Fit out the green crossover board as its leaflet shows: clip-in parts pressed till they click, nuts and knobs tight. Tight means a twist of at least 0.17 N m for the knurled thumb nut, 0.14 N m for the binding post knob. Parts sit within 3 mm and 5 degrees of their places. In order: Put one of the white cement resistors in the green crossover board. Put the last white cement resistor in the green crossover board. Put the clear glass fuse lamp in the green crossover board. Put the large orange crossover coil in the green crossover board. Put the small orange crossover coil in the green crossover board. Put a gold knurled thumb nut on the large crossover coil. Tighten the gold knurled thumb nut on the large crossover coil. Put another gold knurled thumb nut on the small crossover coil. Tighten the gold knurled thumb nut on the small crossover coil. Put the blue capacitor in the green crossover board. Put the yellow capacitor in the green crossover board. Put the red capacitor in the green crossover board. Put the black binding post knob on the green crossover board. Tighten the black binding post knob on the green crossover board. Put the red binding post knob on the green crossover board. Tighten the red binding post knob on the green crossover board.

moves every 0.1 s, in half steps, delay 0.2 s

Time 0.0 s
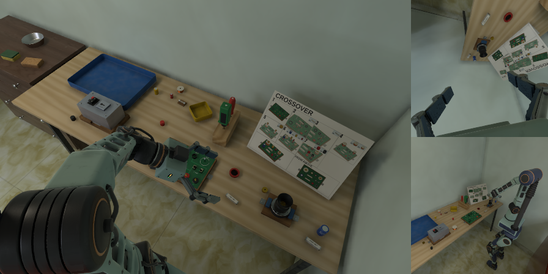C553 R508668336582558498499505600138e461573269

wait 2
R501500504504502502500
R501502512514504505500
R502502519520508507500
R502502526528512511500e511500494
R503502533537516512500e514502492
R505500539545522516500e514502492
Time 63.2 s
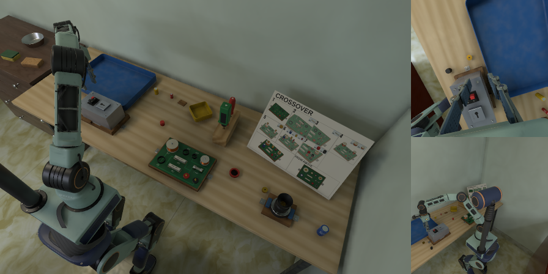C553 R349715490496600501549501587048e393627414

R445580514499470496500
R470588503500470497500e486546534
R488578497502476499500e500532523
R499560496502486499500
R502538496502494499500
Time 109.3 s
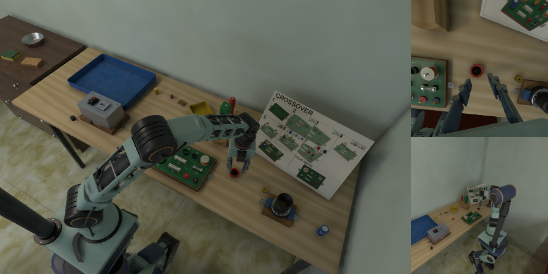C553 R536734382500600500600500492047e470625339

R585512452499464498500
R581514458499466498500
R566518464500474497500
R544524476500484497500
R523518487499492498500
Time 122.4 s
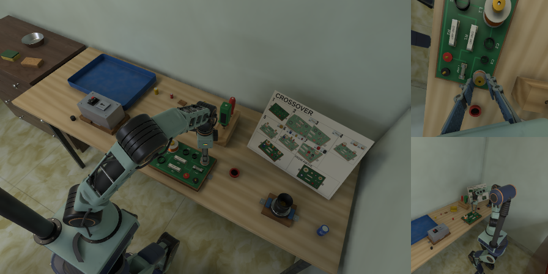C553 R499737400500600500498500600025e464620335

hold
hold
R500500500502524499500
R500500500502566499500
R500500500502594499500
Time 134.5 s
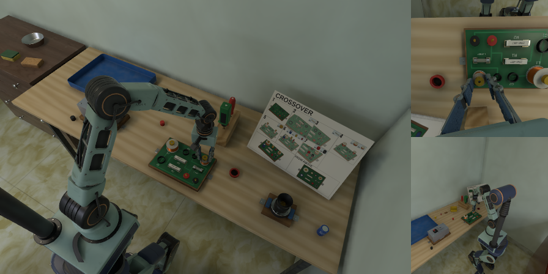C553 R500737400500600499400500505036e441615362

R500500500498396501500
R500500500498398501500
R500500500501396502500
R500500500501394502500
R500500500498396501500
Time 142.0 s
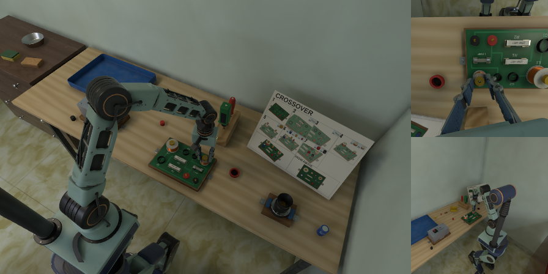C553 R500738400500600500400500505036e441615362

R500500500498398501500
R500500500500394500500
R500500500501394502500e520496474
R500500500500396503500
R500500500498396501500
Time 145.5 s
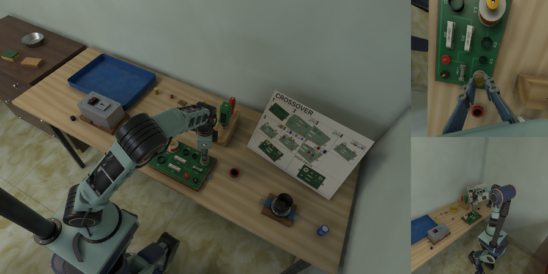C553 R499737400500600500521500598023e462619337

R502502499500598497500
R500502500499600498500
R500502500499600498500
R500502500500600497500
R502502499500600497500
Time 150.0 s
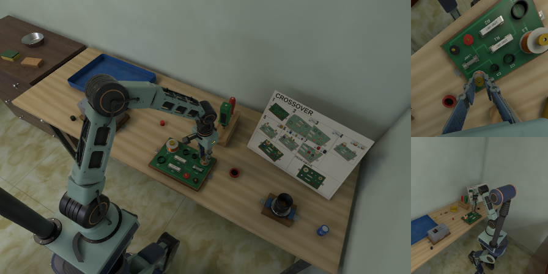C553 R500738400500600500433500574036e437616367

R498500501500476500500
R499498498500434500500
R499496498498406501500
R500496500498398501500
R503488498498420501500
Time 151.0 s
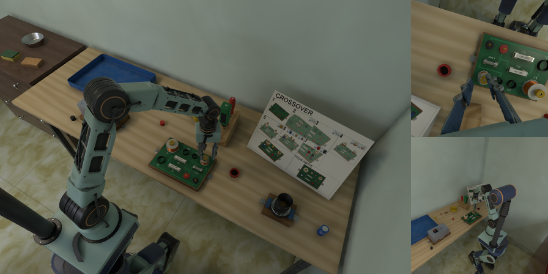C553 R506729395501600497400500491044e441614359

R579474442489466499500
R579474442489464499500
R580476443489466496500
R580480446489466496500e536514485
R581480445489466496500
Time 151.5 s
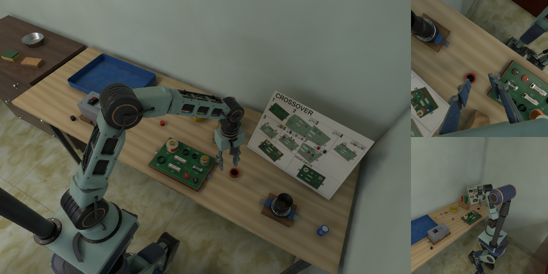C553 R525722381504599489407500463052e448616357

R583482444491466495500
R583484444491464492500
R584486445491464492500
R584488445491466492500
R582490446493466490500
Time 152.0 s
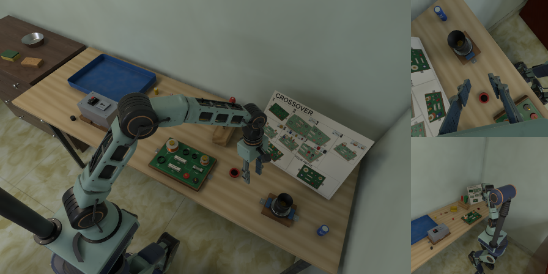C553 R551717364516597483427499432052e460622352

R584492445493466490500
R586494444495464491500
R584500445495464491500
R583502444496466488500
R581508445496466488500
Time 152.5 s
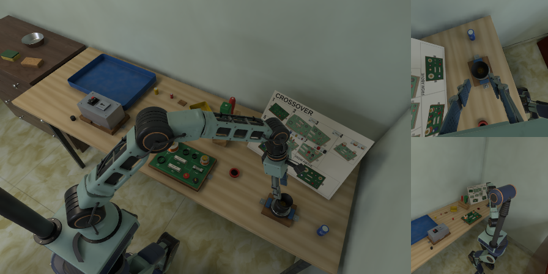C553 R575715349529595484454500411052e471628345

R582514442497464490500
R582522442497464490500
R576530444499466488500
R569540449499466488500
R565548450500468487500
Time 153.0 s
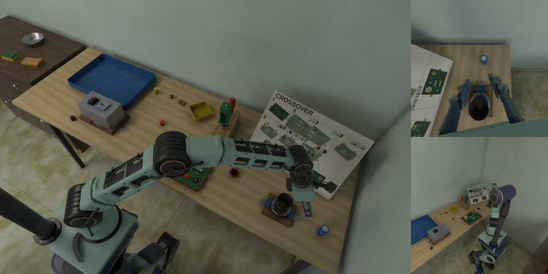C553 R595719335540591492482499402052e480636335

R550550464501474489500
R533542480501484494500
R518530494500492497500
R507514500
R500502500
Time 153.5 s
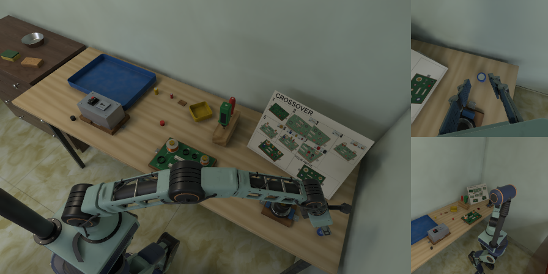C553 R609731325548588502505500400052e490650321

hold
hold
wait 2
R501502502
hold
hold
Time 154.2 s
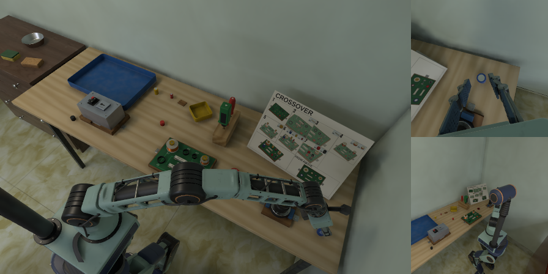C553 R609731325548587502505500400052e490650321

hold
R505514496
R511530494
R514542495
R513544497
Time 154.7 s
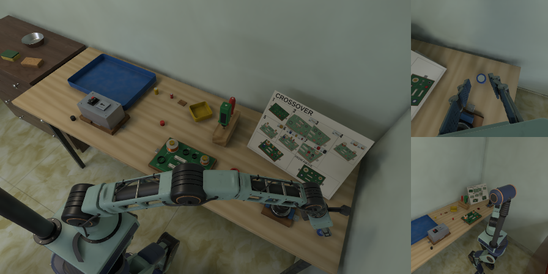C553 R610734324548588502505500400052e491653321

R510536500
R507526500
R503512500
R500504500
hold
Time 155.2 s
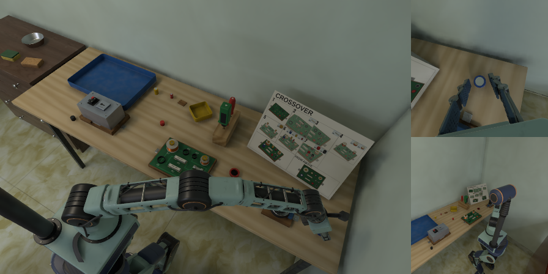C553 R613743324548588502505500400052e494660321

R500500500500500500460
R500500500500500500460
R500500500500500500460
R500500500500500500461
hold
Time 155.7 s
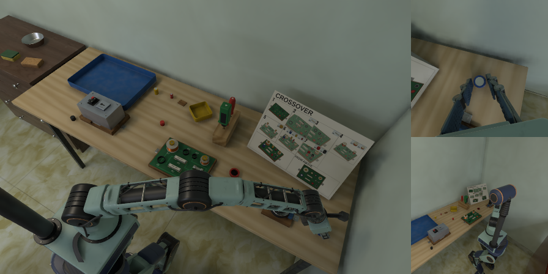C553 R613743324548587502505500400029e494660321

hold
R500496500
R500482500
R500466500
R500454500
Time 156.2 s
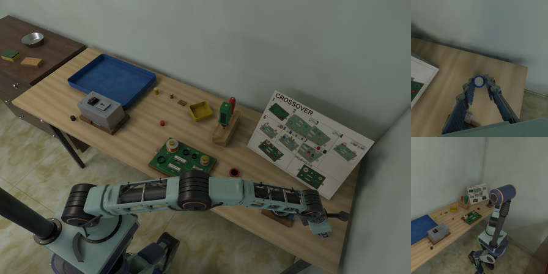C553 R613742324548588502505500400029e494659321

R500454500
R500472500
R500490500
hold
hold
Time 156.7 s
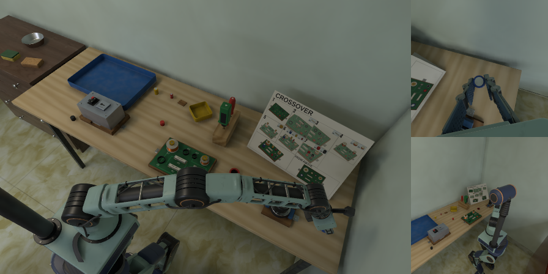C553 R613733324548588502505500400029e492656321

hold
R495496504500496500500
R483486513498488501500
R466472524498480504500e479454506
R451458528499472506500e468438514
R441450528501468504500e459428516
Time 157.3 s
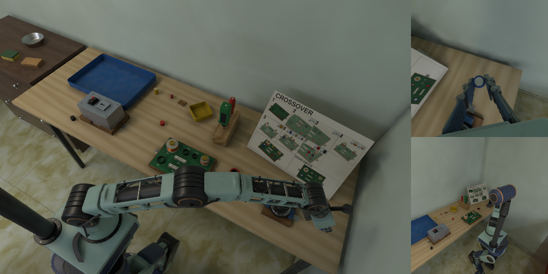C553 R609730327547588506514499401029e490650321

R439446522501470502500e454428513
R442450517502474499500e455438510
R455458510502480499500e461452508
R472474504503488500500e478474504
R488490501
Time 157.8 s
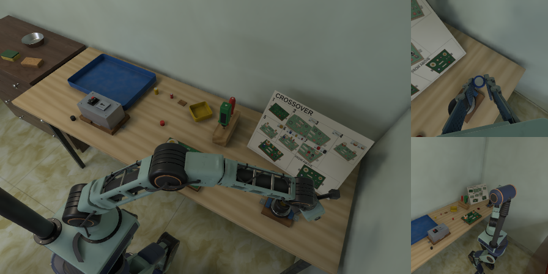C553 R594716332545587518538499408029e478632325

hold
hold
R465480517499484498500
R429464532499470498500
R409456540500464500500
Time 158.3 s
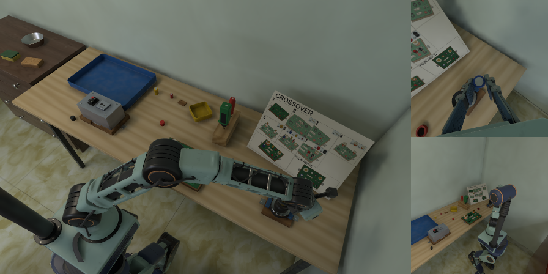C553 R589714334544587521545500410029e474628324

R411470538501462502500
R411478541501462502500
R409482542500462503500
R407490546500462503500
R409496545500462503500
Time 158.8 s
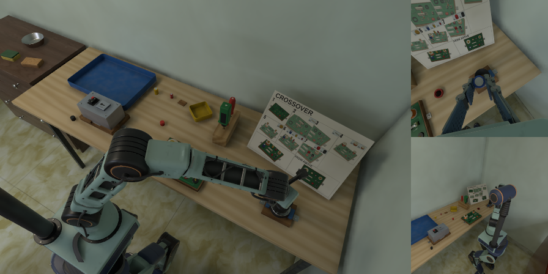C553 R564705345535587535572498431029e457614320

R406502545501462504500
R409506545502462503500
R409510545501462502500
R409514545501462502500
R410518547501462502500
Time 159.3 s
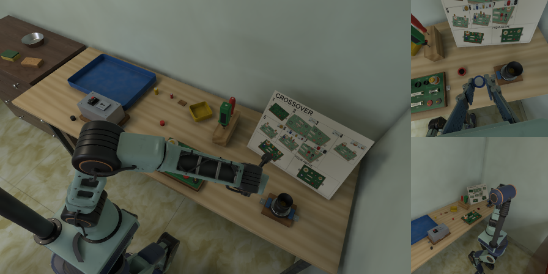C553 R541706356522587544590499457029e447608320

R410522547500462503500
R413524544498464501500
R414524546500464500500
R411526546501462502500
R410528547500462503500
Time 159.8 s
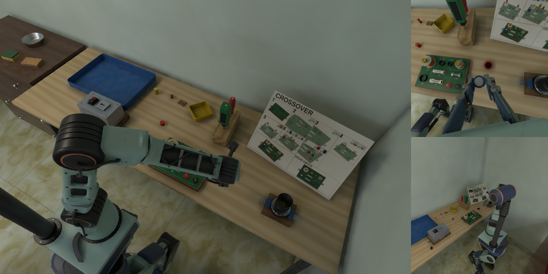C553 R514712369505587549600498494029e438604321

R411526546501462502500
R414524546501462502500
R414524546501462502500
R414524546500464500500
R411522546500464500500
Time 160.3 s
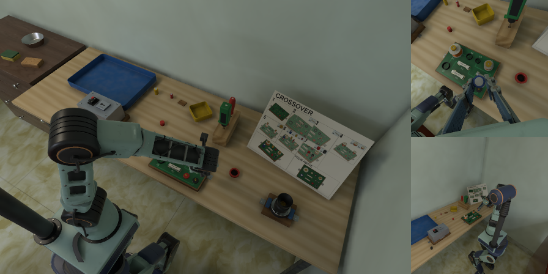C553 R489719382486587548595499530029e435603324

R411520546501464502500
R414520546501464502500
R414522546500464500500
R417524544500464500500
R425526540501468502500
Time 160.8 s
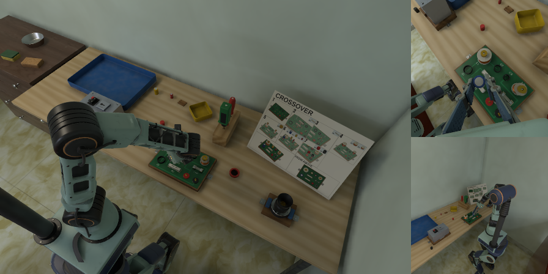C553 R465726394471587540579498561029e435603329

R446528529501480502500
R465528517501488502500
R486516508500496500500
hold
hold
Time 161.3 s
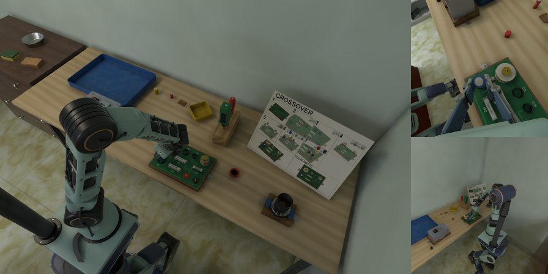C553 R451732401463587534567499574028e439605333

hold
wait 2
R499506496499500498500
R498512491498500497500
R498512494
R499510498
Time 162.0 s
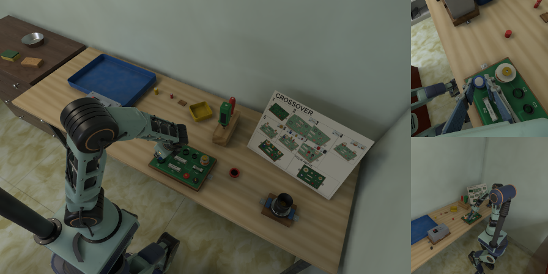C553 R452733400465587533567499574029e440606333

R500510500
R500508500
R500504500
hold
hold
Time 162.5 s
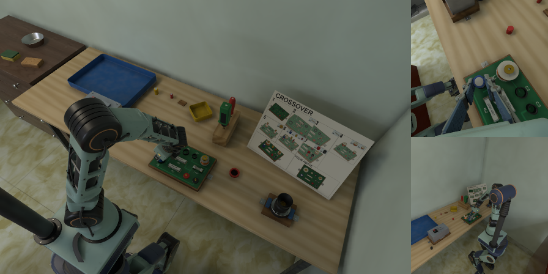C553 R451736400465588533567499574029e441606333

R500506500
R499514498
R500516500
R500514500
R500518500500500500500
R500522500e524510499
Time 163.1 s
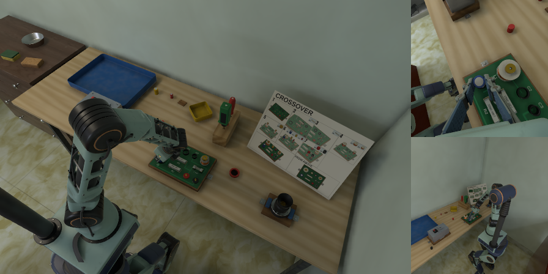C553 R451738400465587533567499574028e443607334

Re522510499
hold
hold
hold
R500508500
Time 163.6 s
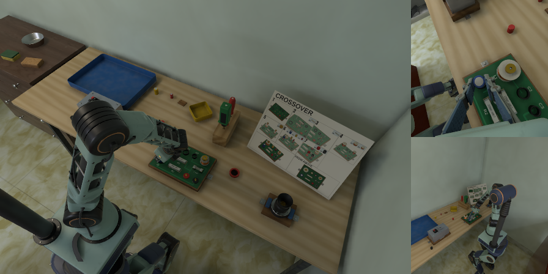C553 R451738400464587534567499574028e445608333

R500498500
R500496500
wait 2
R500498500
R500500500500500500510
hold
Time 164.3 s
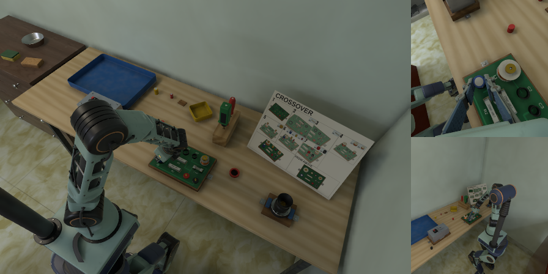C553 R451738400465587533567499574028e444607333

hold
hold
R502498499
R505478496
R506456498500502500506
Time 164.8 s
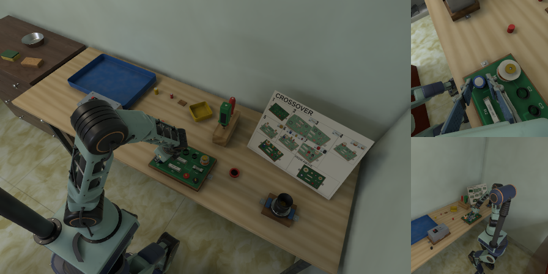C553 R451738400465587533567499574039e444607333

R497448522499508498500
R490452556499516498500
R481466583496520498500
R475482595496522498500
R472490605498524497500
